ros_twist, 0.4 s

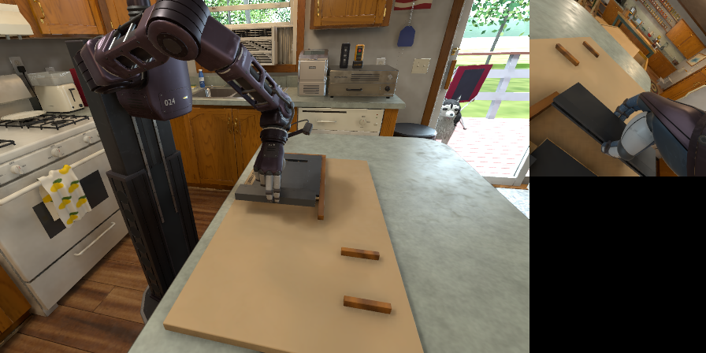R 502 -102 78, 0 0 -100, 27 -96 0, 39, tips 13 13 105, 20 65 105, 6 65 105, -8 36 47, -18 35 43. Base. Camera 730 -560 400, -43 77 -48, 88 47 -3

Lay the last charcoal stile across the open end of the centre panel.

twist: {linear: {x: 0.002, y: 0.001, z: -0.030}, angular: {x: 0.00, y: 0.00, z: -0.01}}
gripper: {position: 0.024}
thumb: {thumb_x: 0.000, thumb_y: 0.000, thumb_z: 0.000}
index: {index_x: 0.000, index_y: 0.000, index_z: 0.000}
middle: {middle_x: 0.000, middle_y: 0.000, middle_z: 0.000}
ring: {ring_x: 0.000, ring_y: 0.000, ring_z: 0.000}
little: {little_x: 0.000, little_y: 0.000, little_z: 0.000}
cmd_vel: {linear: {x: 0.000, y: 0.000}, angular: {z: 0.000}}
